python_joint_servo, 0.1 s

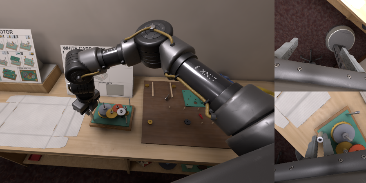R joints 94 -9 -106 79 -66 -1 -44, 525 93 124, 15 14 -98, 69 -73 0, 14. L joints 3 123 4 139 -68 26 145, 296 459 312, 0 0 -100, 0 -100 0, 110. Torso joints 759. Base. Head -17 48. Camera 126 -23 653, 64 -19 -75, -29 -96 0
right.servo_j([1.648, -0.162, -1.858, 1.374, -1.143, -0.010, -0.776])
right.gripper.move(0.014)
left.servo_j([0.058, 2.142, 0.078, 2.433, -1.194, 0.461, 2.528])
left.gripper.move(0.110)
torso.move(0.759)
base.move(0.000, 0.000, 0.000)
head.move(-0.294, 0.842)

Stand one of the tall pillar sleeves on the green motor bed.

right.servo_j([1.603, -0.167, -1.887, 1.352, -1.112, -0.043, -0.796])
right.gripper.move(0.000)
